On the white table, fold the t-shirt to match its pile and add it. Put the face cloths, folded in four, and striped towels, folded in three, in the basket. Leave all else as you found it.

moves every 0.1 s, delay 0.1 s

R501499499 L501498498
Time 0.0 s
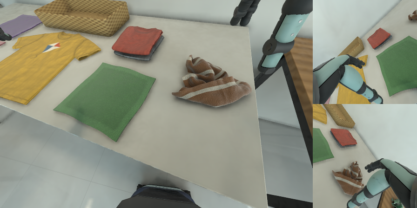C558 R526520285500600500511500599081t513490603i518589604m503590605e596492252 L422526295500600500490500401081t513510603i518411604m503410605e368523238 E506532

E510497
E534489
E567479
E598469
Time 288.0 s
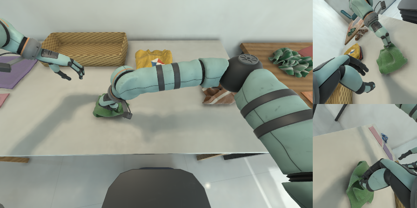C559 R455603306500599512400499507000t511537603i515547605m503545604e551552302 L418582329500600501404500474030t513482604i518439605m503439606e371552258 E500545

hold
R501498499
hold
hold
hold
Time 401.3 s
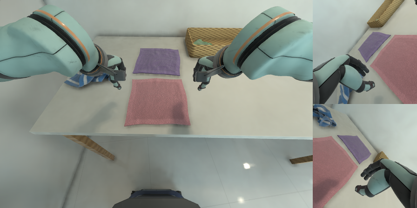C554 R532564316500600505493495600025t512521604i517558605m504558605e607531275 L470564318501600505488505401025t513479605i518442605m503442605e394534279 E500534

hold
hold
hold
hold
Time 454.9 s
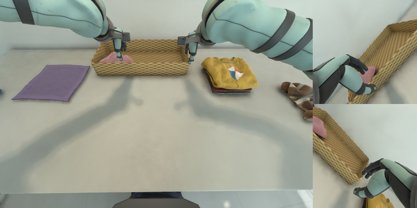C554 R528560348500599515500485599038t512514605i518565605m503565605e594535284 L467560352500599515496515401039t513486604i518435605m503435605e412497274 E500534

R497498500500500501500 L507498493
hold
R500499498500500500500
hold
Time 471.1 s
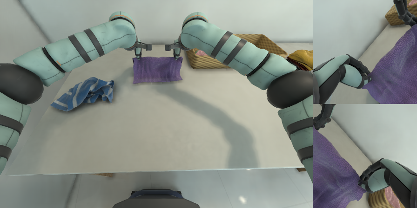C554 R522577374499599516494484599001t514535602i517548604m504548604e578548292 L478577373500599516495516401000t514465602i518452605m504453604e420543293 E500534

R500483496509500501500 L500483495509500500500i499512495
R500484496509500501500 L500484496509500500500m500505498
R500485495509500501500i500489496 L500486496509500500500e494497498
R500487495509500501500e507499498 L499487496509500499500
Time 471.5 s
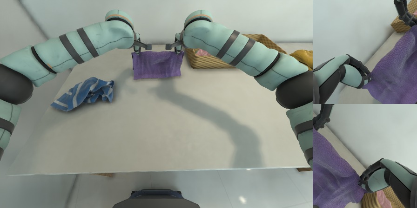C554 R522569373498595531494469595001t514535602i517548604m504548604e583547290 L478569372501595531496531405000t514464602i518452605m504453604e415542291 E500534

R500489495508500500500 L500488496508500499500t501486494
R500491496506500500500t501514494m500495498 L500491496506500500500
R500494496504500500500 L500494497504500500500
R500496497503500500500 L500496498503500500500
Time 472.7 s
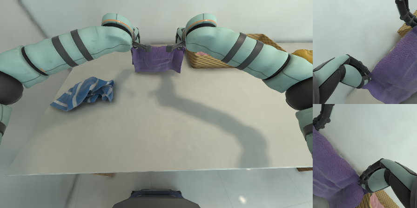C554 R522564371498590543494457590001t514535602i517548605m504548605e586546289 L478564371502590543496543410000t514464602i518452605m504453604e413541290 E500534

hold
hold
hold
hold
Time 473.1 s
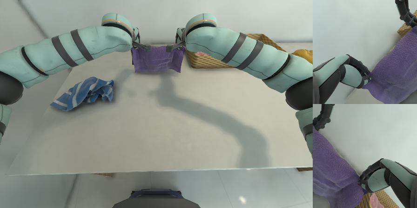C554 R522564371498590543494457590001t514535602i517548605m504548605e586546289 L478564371502590543496543410000t514464602i518452605m504453604e413541290 E500534

hold
hold
hold
hold
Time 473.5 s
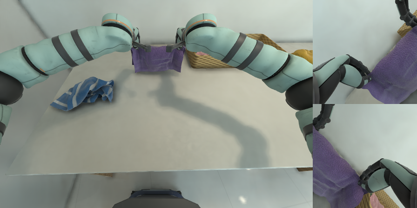C554 R522564371498590543494457590001t514535602i517548605m504548605e586546289 L478564371502590543496543410000t514464602i518452605m504453604e413541290 E500534

hold
hold
hold
hold
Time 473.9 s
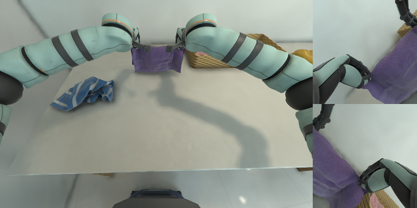C554 R522564371498590543494457590001t514535602i517548605m504548605e586546289 L478564371502590543496543410000t514464602i518452605m504453604e413541290 E500534

hold
hold
hold
hold
R500502497501500500500 L500502497501500500500
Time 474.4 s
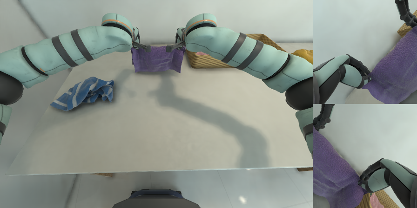C554 R522564371498590543494457590001t514535602i517548605m504548605e586546289 L478564371502590543496543410000t514464602i518452605m504453604e413541290 E500534

R500506495502500501500 L500506495502500500500
R500509492503500501500 L500510492503500500500
R500511488503500500500 L500512488503500500500
R500511484502500500500 L500511484503500499500
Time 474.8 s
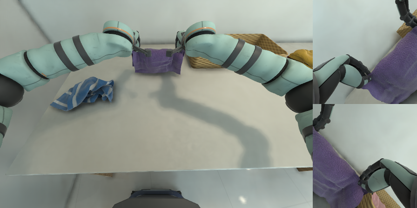C554 R522568369497589546495454589001t514535602i517548605m503548605e588550288 L478568369502589546496546411000t514464602i518452605m504453604e411545290 E500534

R500509481502500500500 L500510481
R500508478 L500508478
R500508477 L500507477e494503497
R500507477499501500500 L500507477
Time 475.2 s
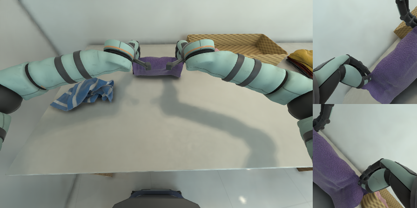C554 R522572362497588548495452587001t514535602i517548605m503548605e591553286 L478572362503588548496548412000t514464602i518452605m504453604e408548288 E500534

R500508477498501500500e506503496 L500509477498500501500
R500509478498500500500 L500509478
R501509479498500500500 L501509479498500500500
R500510479498500500500 L501510479497500500500
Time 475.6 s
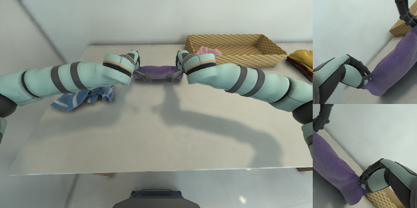C554 R522577351497589546495454588001t514535602i517548605m503548605e595556284 L478577351502589546496547412000t514464602i518452605m504453604e404550287 E500534

R500510479498500499500 L500510479
R500511479497500499500 L500511479498500500500
R500511480497500500500 L500512480498500500500
R500513481498500500500 L500512481498500500500
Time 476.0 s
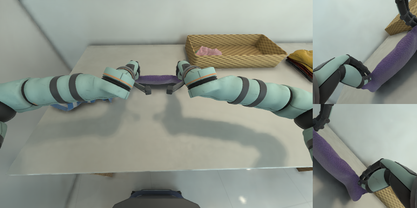C554 R522582344498590544495456590001t514535602i517548605m503548605e597558282 L478582343502590544496544410000t514464602i518452605m504453604e403552286 E500534

R500514482498500500500e503506497 L501514481497500500500e500506499
R500514482498500500500 L501514482e500506499
R500513481498500500500 L500513481498500500500e500508498
R500512480497500500500 L500511480497500500500
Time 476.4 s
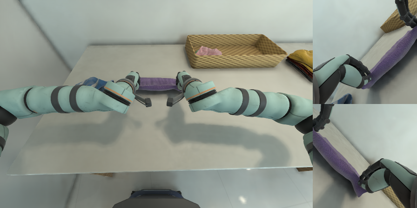C554 R522589335497591541495459591001t514535602i517548605m503548605e599562280 L478589334502591541496541409000t514464602i518452605m504453604e402557284 E500534

R500509480 L500509480
R500506481498500499500 L500507481498500501500
R500504482 L501504482
R500502486499500500500 L501502486499500500500
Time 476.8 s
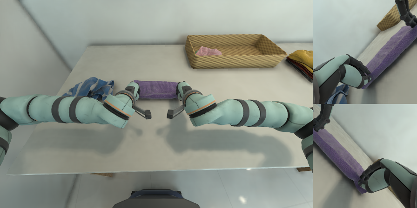C554 R522593327498592538495462592001t514535602i517548605m503548605e599565279 L478593327502592538496538408000t514464602i518452605m504453604e401559284 E500534

R500501490499500500500 L500501490
L500499494499499500500
R500499498 L500499498
L500498500500500500500
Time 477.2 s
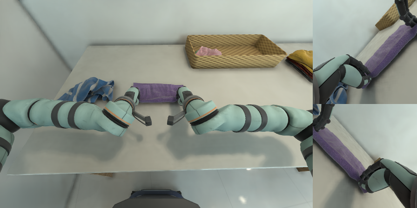C554 R522595323498593537495463593001t514535602i517548605m503548605e599566278 L478595323502593537496537407000t514464602i518452605m504453604e402561284 E500534

L500498499
R500498499 L500498499
L500498502
R500498499 L500497505
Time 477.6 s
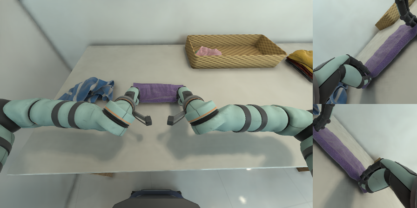C554 R522595323498593537495463593001t514535602i517548605m503548605e599566278 L478595323502593537496537407000t514464602i518452605m504453604e402561284 E500534

L500496506e500494501
R500498499 L500496506e500494501
R500497499t500510496i500492497m500496498 L499497503t501491497i499509497m500503499
R500496499t499499500i500499499m500501499 L499497500t500501500i499502499m500499500
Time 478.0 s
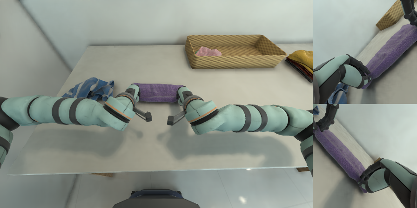C554 R522595323498593537495463593001t514535603i517548605m503548605e599566278 L478594326502593537496537407000t514464603i518452605m504453604e402559284 E500534

R500496498t499492502i500504501m500504501 L500496499t499509502i499496501m500495501
R500497498t499491502i500504501m500504501 Lm500496501
R500497498t499488502i501508501m500507501 L500497499t499513501i500492500m500492500
R500496499t500496500i500503500m500503500 L500496499t500504501i500498500m500498500
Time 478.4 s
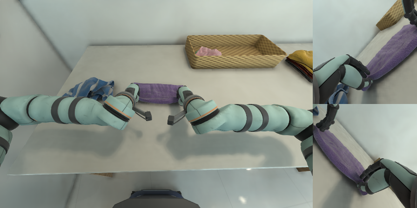C554 R523594323498593537495463593012t513527604i517552605m503552605e600566278 L478593326502593537496537407011t513472604i517448606m504449605e402559284 E500534

R499496499t500494500i500506500m500506500 L500496499t500507500i500494500m500494500
R499496498t500499500i500501500m500501500 L500496499t500502500i500498500m500498500
R500496498t500494500i500506500m500506500 L500496499t500507500i500493500m500493500
Rt500493500i500506500m500506500 L500496499t500506500i500494500m500493500
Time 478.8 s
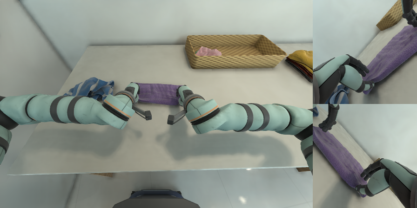C554 R523593323498593537495463593024t512521605i518557605m503557605e599566279 L478592326502593537496537407025t512479605i518442605m504442605e402558284 E500534

Rt500494500m500506500
R500498499i500503500
Li500499500
hold
R500498498 Lt500501500
R500495498499500500500 L500495499500501500500
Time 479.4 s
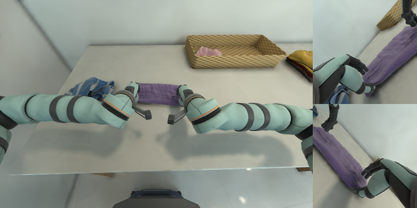C554 R523592323498593537495463593035t512515605i518563605m503563605e600565279 L478592326502593537496537407035t512484605i518437605m504437605e402558284 E500534

R501491498 L500491499499502500500t500501500i500499500m500499500
R502486499498500500500 L501487499498503501500
R503482498497500500500e502484503 L501484498497504501500t500501500i500499500
R503481498496500500500 L500482499496504500500i500499500
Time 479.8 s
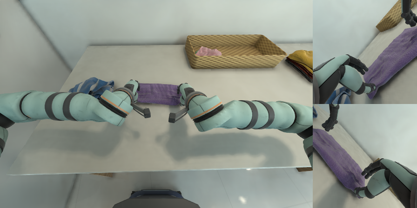C554 R523588322498594534495466594035t512515605i518563605m503563605e600561279 L479588326502594535492535406036t512485605i518436605m504436605e401554284 E500534

R503482498496500499500 L500483499497504500500t500501500i500499500m500499500
R503485499 L501485499498504500500
R502489499499500500500 L500489499498503500500
R501493499
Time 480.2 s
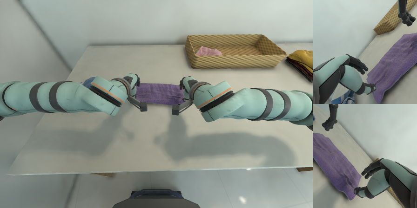C554 R525582322498595530494470595035t512515605i518563605m503563605e601556280 L479582326504595530487530406038t512486605i518435605m504435605e399550284 E500534

hold
hold
R501498499 L501497500500502501500
R504497499499500500500 L502496501499504501500
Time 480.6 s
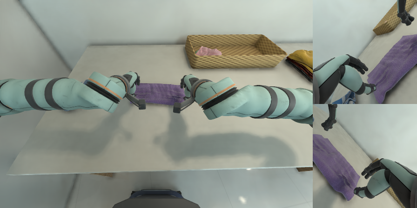C554 R525581322498595530494470595035t512515605i518563605m503563605e601555280 L479581326504595529486530406038t512486605i518435605m504435605e399549283 E500534

R506496499 L503495502498507501500
R508495500 L504494503498510501500
R510494500499499500500 L504494504497512502500
R511493501 L505494504497513502500
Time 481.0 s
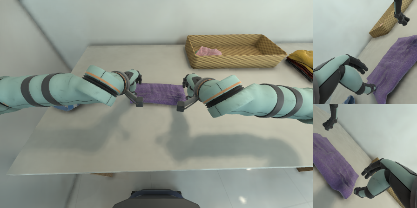C554 R528580322498596529494471596035t512515605i518563605m503563605e605553277 L480580327506596526474526407038t512486605i518435605m504435605e397548283 E500534

R511493501499499499500 L506495504497514502500
R511493501m500499500 L506496505497514502500t501501500
R511493502499499500500 L506495505497514501500
R511493502t500501500 L506496504497514501500
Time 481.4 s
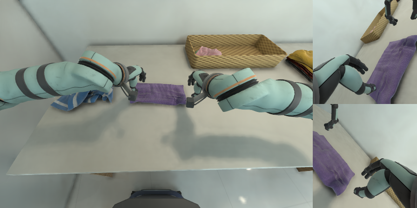C554 R533577323498596527492473596035t512515605i518563605m503563605e609551273 L483578330507598519454521414038t513486605i518435605m504435605e397547282 E500534

R510492502499499500500 L506497503497514502500
R509492502i500499500 L507497503496514502500
R509492502499499500500 L507497504496514502500
R509493502 L507498504497514502500i500499500
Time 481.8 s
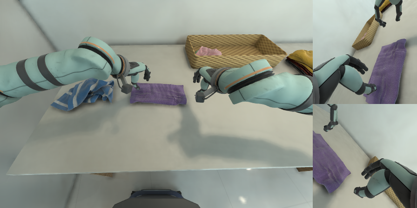C554 R538575324498597526491474596034t512516605i518563605m503562605e613548270 L486577331508599512436514425039t513486605i518435605m504435605e398546283 E500534

R509492502499499500500 L507498503497513501500
R509492503 L507498503497513501500
R508492503499499500500 L507499503498514502500
R507492502t500501500i500499500 L508501503500515502500
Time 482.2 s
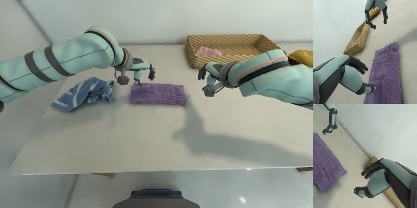C554 R542572326497597524490476597033t512516605i518562605m503562605e615546267 L489577333508600506421510439039t513486605i518435605m504435605e402547286 E500534

R507492503500499499500m500499500 L509501503500514502500
R507492503499499499500 L509501503499514502500t500501500m500499500
R507491503499499500500t500501500m500499500 L509502502499514502500
R506491503499499500500i500499500 L509504502500514502500
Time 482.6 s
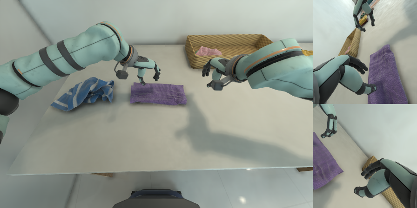C554 R545569327498597522488478597032t513517605i518561605m503562605e617544265 L493578335506600503409506459040t513487605i518435605m504434605e408549289 E500534

R506491504499499500500t500501500m500499500 L509505502500514502500
R506491505499499500500 L509506502500514502500t500501500i500499500
R506491505499499500500t500501500m500499500 L508507502500514502500
R507490506i500499500 L507508502499514502500m500499500
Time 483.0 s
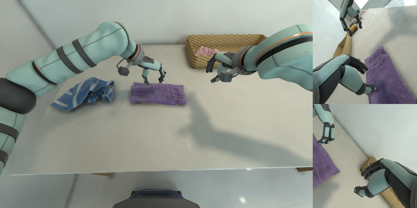C554 R548566330497598520486479597030t513518605i518560605m503561605e618542264 L497581336503600502402503479041t513487605i518434605m504434605e415552291 E500534

R507490507499499500500t500501500m500499500 L506509501499514502500
R507490508 L505510500500513502500
R507491510t500505499i500497499m500498499 L503515500500510501500
R507491511t500501500i500499500m500499500 L501520500500506500500
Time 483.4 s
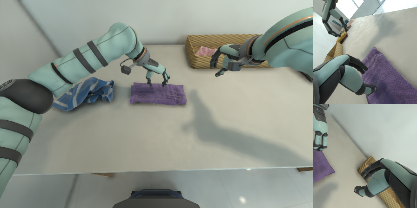C554 R551562334497598519485481597028t513519605i517560605m503560605e618541264 L500587337500600500400500500042t513488605i518434605m504433605e422555293 E500534

R505492510 L500519500500503500500
R503494508t500499500 L500515499501502500500
R501496504 L500508498
hold
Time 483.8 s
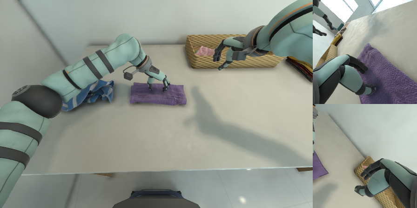C554 R554560338497598519485481597026t513520604i517559605m503559605e617541264 L500595337500600500400500505042t513488605i518434605m504433605e423559292 E500534

L499498499500500500500
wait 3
R499498499 L499498499
R498498499
hold
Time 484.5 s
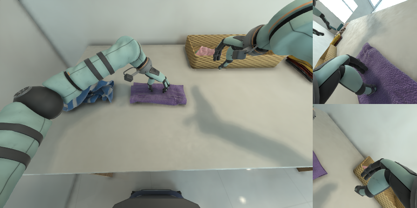C554 R553560338497598519485480597026t513520604i517559605m503559605e617541265 L500595337500600500400500505042t513488605i518434605m504433605e423559292 E500534

R499498499
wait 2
L499499499
L499500499
L499500498
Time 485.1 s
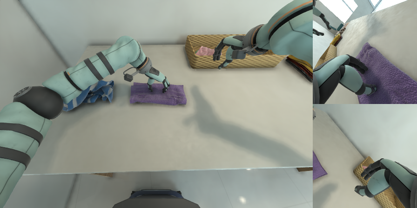C554 R553560338497598519485480597026t513520604i517559605m503559605e617541265 L500595337500600500400500505042t513488605i518434605m504433605e423559292 E500534

L499500498
L499501499
hold
L499500499t500496500i500503500m500501500
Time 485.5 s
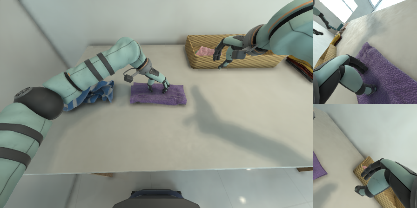C554 R553560338497598519485480597026t513520604i517559605m503559605e617541265 L500596337500600500400500505042t513488605i518434605m503433605e423560292 E500534

L499501499t501487498i500509499m500504499
Lt501478495i500514497m500508498
L499501499t501480495i500513497m500508498
Lt500491498i500507499m500505500
L499500499t500501501i500501501
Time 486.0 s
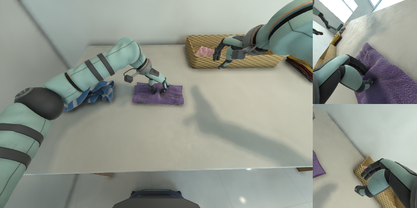C554 R553560338497598519485480597026t513520604i517559605m503559605e617541265 L500596337500600500400500505013t514469601i518446603m504441603e423560292 E500534

L499500499t500504502
L499501499t500504502m500501501
Lt500504502i500499501
Lm500501501
Lt500504501i500498501
Lt499507501i500495501m500498501
Lt499510501i500492500m500496500
Lt500510501i500491500m500495500
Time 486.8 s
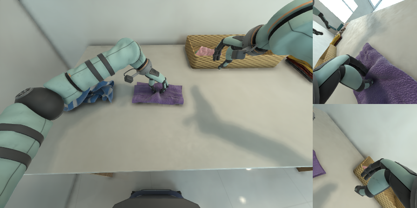C554 R553560338497598519485480597026t513520604i517559605m503559605e617541265 L500596338501600501400501505017t513474603i518446605m503442605e423560292 E500534

Lt500509501i500492501m500495501
Lt500508501i500493501m500496501
Lt500508501i500494501m500497501
hold
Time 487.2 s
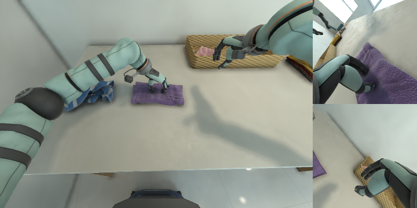C554 R553560338497598519485480597026t513520604i517559605m503559605e617541265 L500596338500600501400500505033t512483604i518438605m503437605e423560292 E500534

Lt500503500i500498500m500500501
Lt501493499i500503500m500501500
L499501499t501484497i500509499m500505499
Lt502475493i500515496m500508497
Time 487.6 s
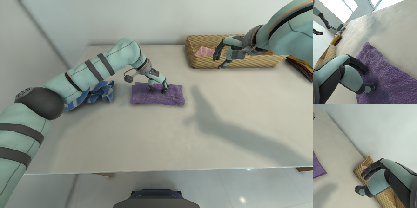C554 R553560338497598519485480597026t513520604i517559605m503559605e617541265 L500596338500600501400500505028t513480604i518439605m503438605e423560292 E500534

Lt502475491i500516495m500509497
Lt502484495m500507499
Lt501488496i499509498m500505500
L499500499t501489496m500505499
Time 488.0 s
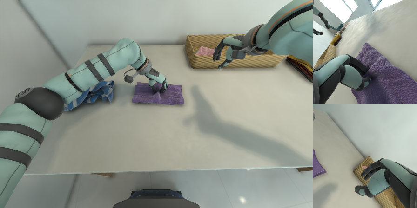C554 R553560338497598519485480597026t513520604i517559605m503559605e617541265 L500596337500600500400500505007t514466601i518448603m503444604e423560292 E500534

L499501499t501493498i500507499m500504499
Lt501497500i500504500m500503500
L498502499t500499500i500502500
Lt500501501
Li500501500m500502500
Lt500504501i500499500m500501500
Lt500507502i500498501m500501501
L499501499t499508502m500502501
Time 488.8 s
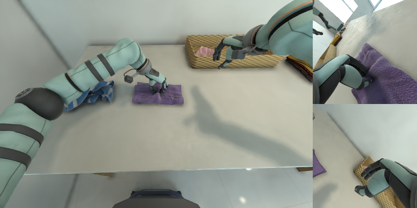C554 R553560339497598519485480597026t513520604i517559605m503559605e617541265 L500596338501600501400501505011t513470603i517448604m503445605e423560292 E500534

Lt500505502m500501501
L498502499t501492498i500504499m501502499
Lt502481493i500510496m501506497
Lt503475489i500515494m501508496
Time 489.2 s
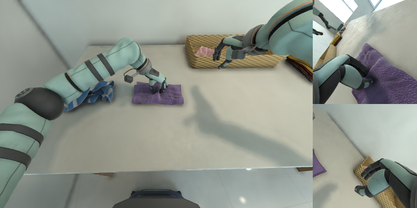C554 R553560338497598519485480597026t513520604i517559605m503559605e617541265 L500596337501600501400501505008t513469603i518450604m504447604e423560292 E500534

Lm500508497
L499501499i499513495
hold
hold
L499502499t502479490i499513495m500508497
hold
Li499514495
hold
Lm500508497
Lt502478490m500509497
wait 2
Li498514494
